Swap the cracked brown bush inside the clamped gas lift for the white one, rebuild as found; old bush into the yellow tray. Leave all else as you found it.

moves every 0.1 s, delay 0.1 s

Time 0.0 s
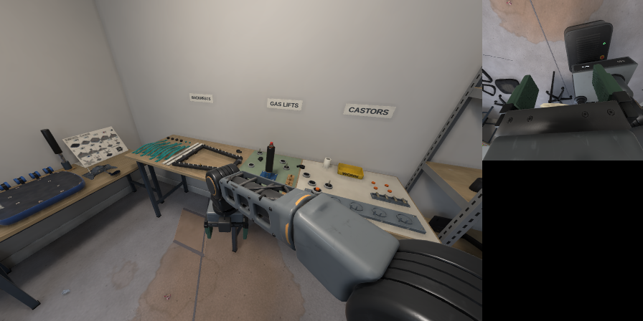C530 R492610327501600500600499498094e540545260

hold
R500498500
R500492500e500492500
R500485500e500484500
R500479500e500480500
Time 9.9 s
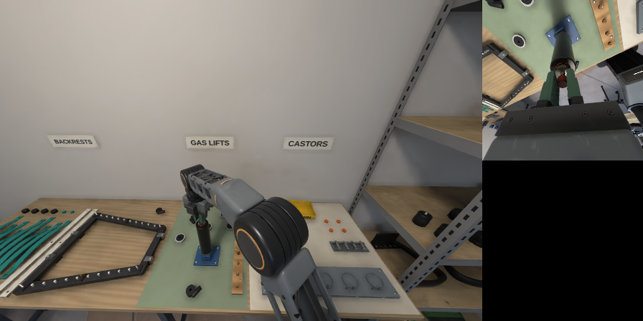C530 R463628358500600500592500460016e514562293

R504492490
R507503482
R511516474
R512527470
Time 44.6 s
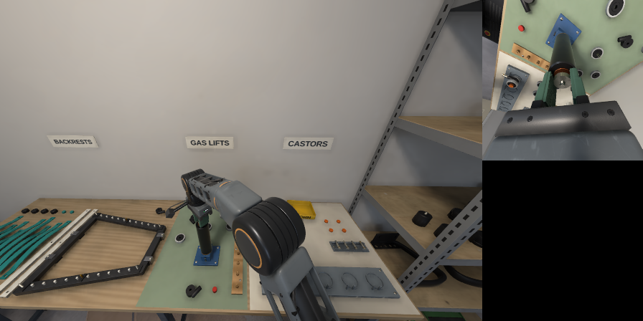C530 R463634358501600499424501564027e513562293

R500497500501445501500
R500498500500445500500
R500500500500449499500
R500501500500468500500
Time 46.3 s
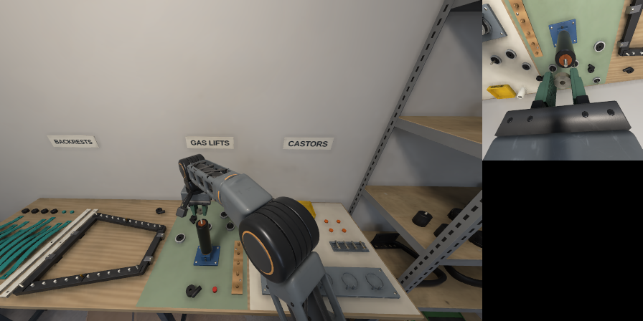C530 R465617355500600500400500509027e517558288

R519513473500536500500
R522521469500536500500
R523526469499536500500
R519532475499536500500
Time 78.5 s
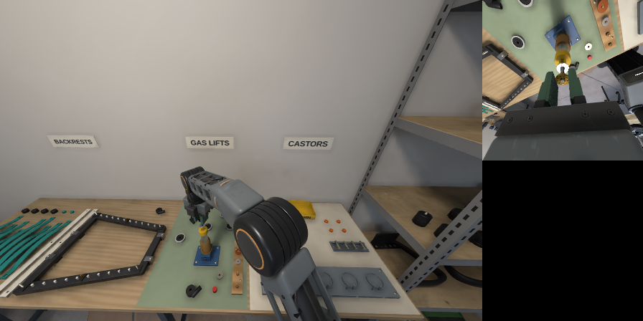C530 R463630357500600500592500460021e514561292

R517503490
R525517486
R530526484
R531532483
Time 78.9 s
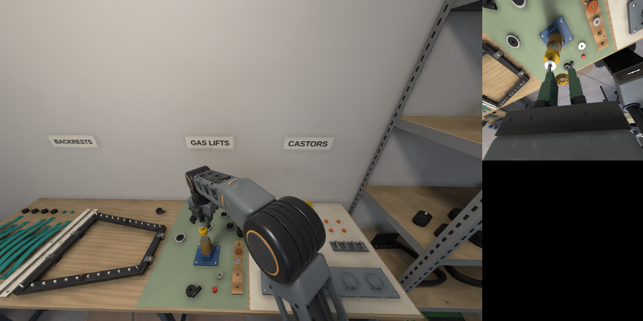C530 R470630353500600500592500460021e519557288

R529536483
R528539484
R526540486
R523542487
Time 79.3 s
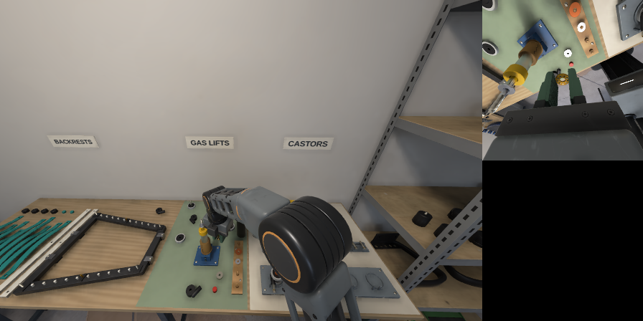C530 R483645346500600500592500460021e524553284

R521544488
R520543488
R520543489
R517542491
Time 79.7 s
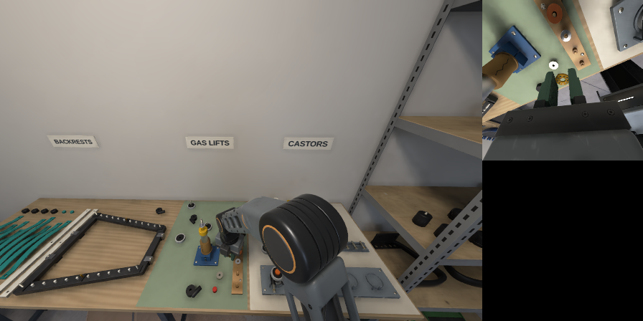C530 R493665340500600500592500460021e524555288

R513539493
R507530496
R502520498
R500511500
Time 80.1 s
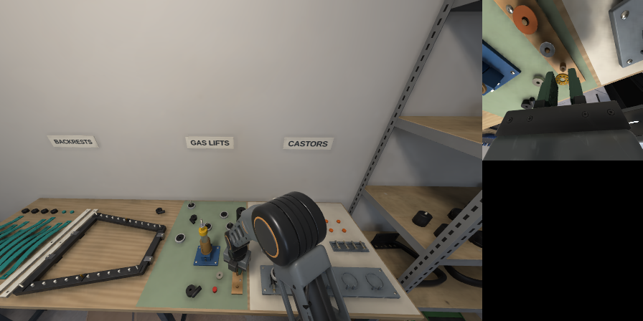C530 R499681337500600500592500460021e521560296

R500505500
hold
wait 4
R500501500
R500502501
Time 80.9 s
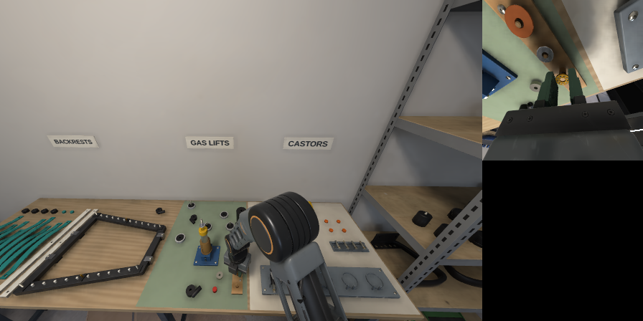C530 R499684337500600500592500460021e520562298

R500502501
R500502500
R500503499
R500503500
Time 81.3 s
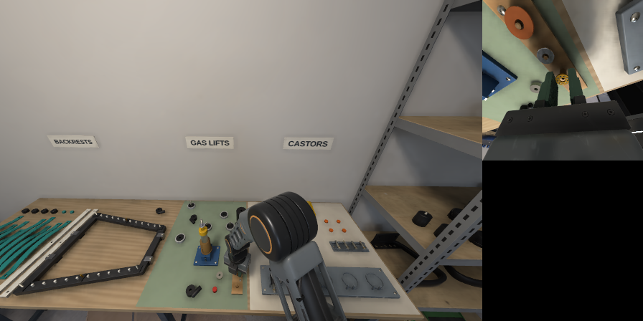C530 R499685337500600500592500460021e520563298

R500503500
R500502500
R500503500
R500504500
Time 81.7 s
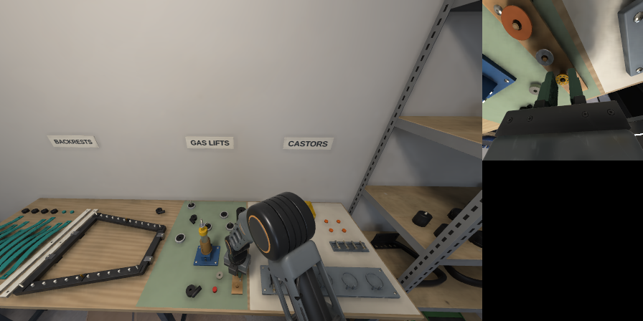C530 R499686337500600500592500460021e519563299

R500504500
R500500500
hold
hold
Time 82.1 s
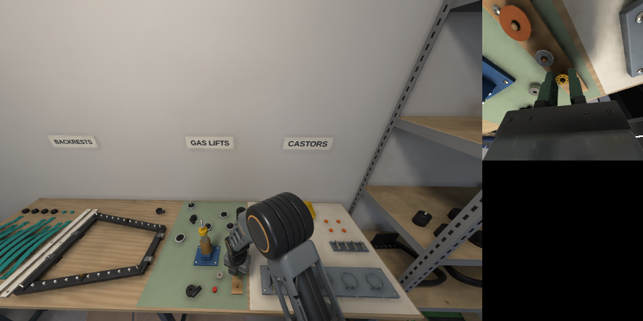C530 R499687337500600500592500460021e519564299

hold
hold
hold
R500500500500500500512
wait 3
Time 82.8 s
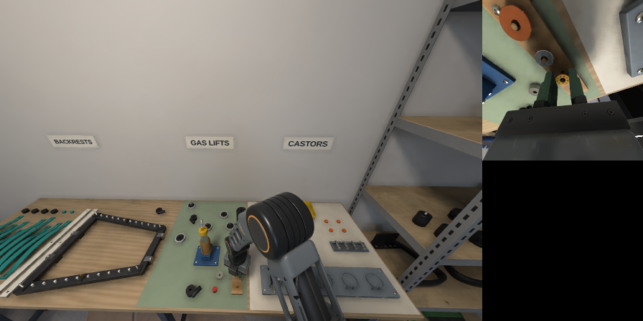C530 R499687337500600500592500460027e519564299

R500499500
R501491500
R500481500
R499467500
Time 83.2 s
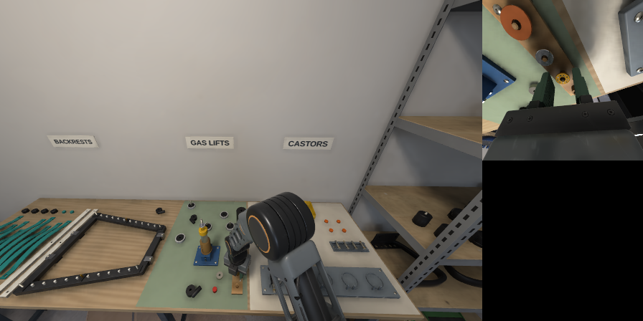C530 R499686337500600500592500460033e520563298

R497456502
R494450504
R489449506
R484450508
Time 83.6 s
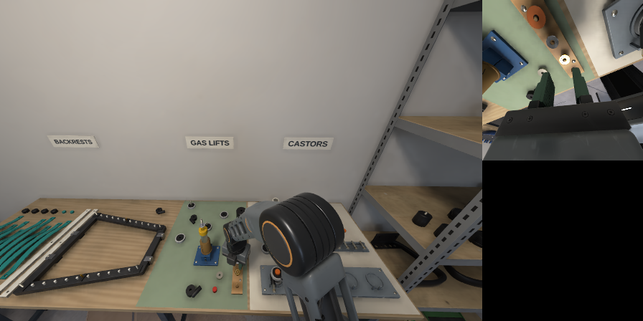C530 R497668338500600501592500460033e525555288

R481452511
R477454514
R474456515
R470460517
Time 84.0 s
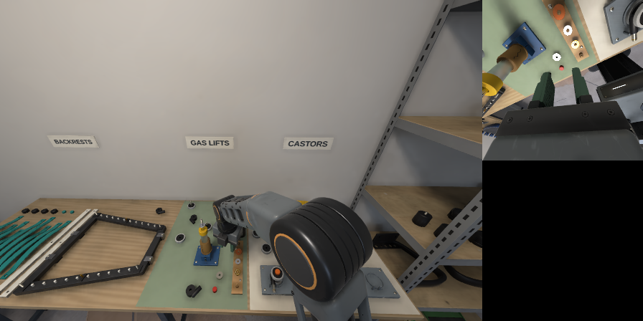C530 R489646343500600500592500460033e527551281

R466464520
R463470522
R462475522
R467486519
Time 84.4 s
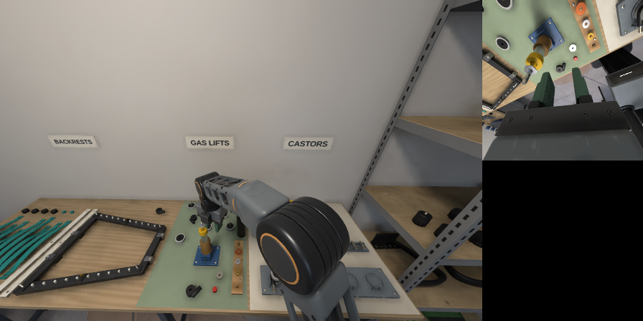C530 R474630351500600500592500460033e522554285

R474499515
R485516509500500501500
R494529504
R498530501
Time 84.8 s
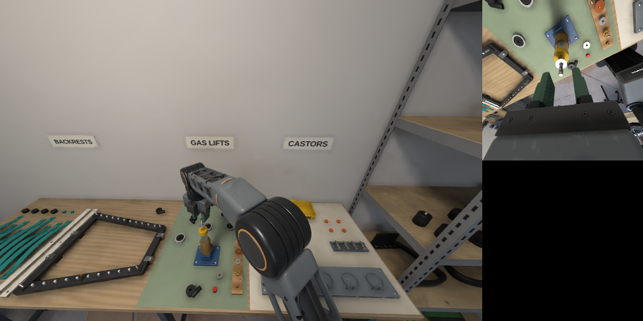C530 R463629357500600500592500460033e514561292

R499524500
R500515500500500500500
R501507500
R501502500
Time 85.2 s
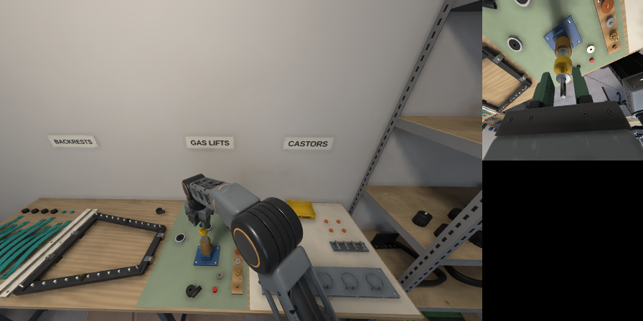C530 R463639358500600500592500460033e513563294

hold
R500500500
hold
R500500500500500500467
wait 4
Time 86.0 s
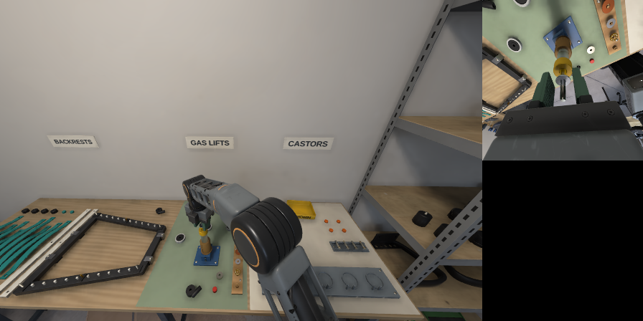C530 R463640358500600500592500460031e512563294

hold
R500499500
R500495500
R500490500
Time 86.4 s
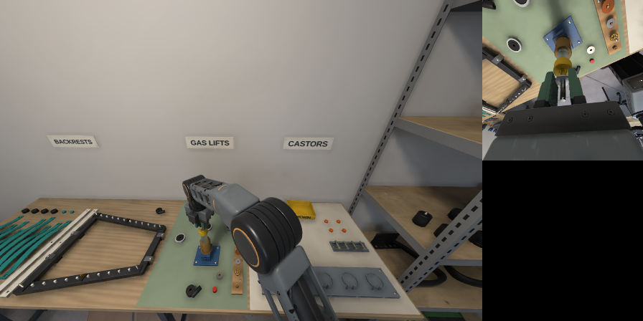C530 R463640358500600500592500460021e512563294

R500484500
R500480500
R502476499
R504474497
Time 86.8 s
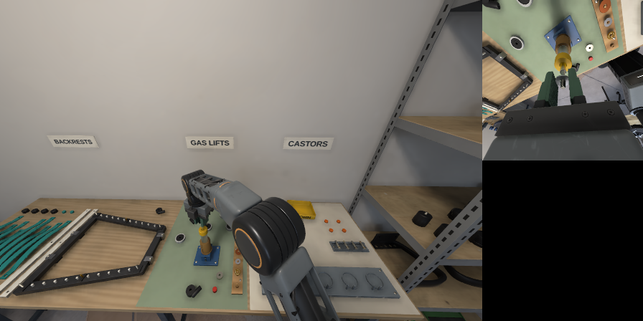C530 R463633358500600500592500460021e513562293

R509485492
R516500486
R523515480
R528525476
